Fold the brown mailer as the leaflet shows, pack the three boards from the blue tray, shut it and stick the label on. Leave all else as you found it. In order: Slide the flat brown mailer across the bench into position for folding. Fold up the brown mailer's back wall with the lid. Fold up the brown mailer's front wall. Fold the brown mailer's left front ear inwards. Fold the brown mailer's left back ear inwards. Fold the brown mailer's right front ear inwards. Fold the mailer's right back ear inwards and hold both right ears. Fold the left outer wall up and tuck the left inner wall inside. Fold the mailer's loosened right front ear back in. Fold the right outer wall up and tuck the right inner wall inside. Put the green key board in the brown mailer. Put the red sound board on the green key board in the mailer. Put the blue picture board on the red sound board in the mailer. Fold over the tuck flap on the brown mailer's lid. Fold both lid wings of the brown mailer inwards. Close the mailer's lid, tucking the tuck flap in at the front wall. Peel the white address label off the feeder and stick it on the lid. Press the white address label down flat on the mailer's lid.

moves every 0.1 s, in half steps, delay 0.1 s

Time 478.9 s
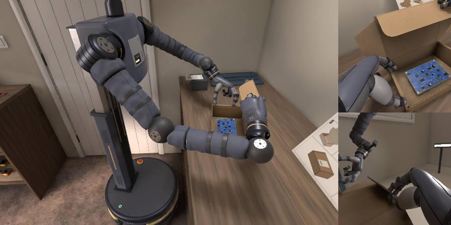C534 R573595397559524578460425553002t518540624i524558627m507557627r490543556l478542551e487604376 L561624453492588453405507529072t515497625i524410625m506409625r490460566l479461560e514589559

R502512503503500517500
R498504504517498539500
R493498504526494557500
R493492504527492561500e481516500
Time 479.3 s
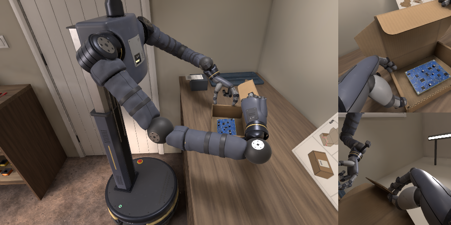C534 R572594398553526581473415545001t519541623i525558627m508557627r490543556l478542551e486605377 L561624453492588453405507529073t515497624i524410625m506409625r490460566l479461560e514589559

R497488502525492562500e481512496
R498486501523490563500 Lt497503499
R501484502519492564500
R503482501517492565500
